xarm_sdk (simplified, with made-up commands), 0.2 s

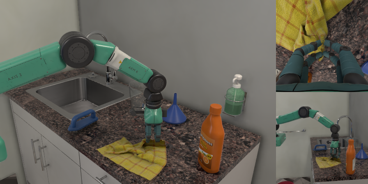R 655 -233 49, 0 0 -100, 64 77 0, 0, tips 18 -6 145, 18 10 145, -18 9 146, -18 -5 143. Camera 8 -855 636, 62 68 -39, 74 -67 1
arm.set_servo_cartesian([655.2, -232.5, 48.7, 179.9, 0.0, 140.0])
arm.set_gripper_position(0)
arm.move_thumb(18.5, -6.1, 144.7)
arm.move_index(18.4, 9.8, 145.5)
arm.move_middle(-18.4, 9.3, 145.7)
arm.move_ring(-18.4, -5.4, 142.8)

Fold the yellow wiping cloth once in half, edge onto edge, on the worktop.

arm.set_servo_cartesian([645.4, -247.4, 55.1, 179.9, 0.0, 137.6])
arm.move_thumb(18.3, 2.3, 140.5)
arm.move_index(18.4, 2.0, 142.5)
arm.move_middle(-18.4, 2.9, 143.5)
arm.move_ring(-18.4, 2.3, 138.5)
